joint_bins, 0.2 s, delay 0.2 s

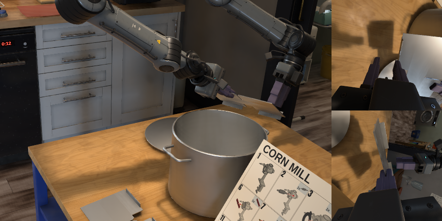R joints 36 27 -96 85 -4 -3 -68, 358 84 217, 20 80 -57, -15 59 79, 1. L joints 17 -6 47 60 -68 -84 21, 434 244 171, 1 -50 -86, -6 -86 50, 31. Torso joints 751. Base. Camera 1124 -1005 805, -61 65 -45, 70 71 6

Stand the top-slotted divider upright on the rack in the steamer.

163 137 121 149 91 124 124 0 128 128 129 128 127 127 128 85 127 128 128 128
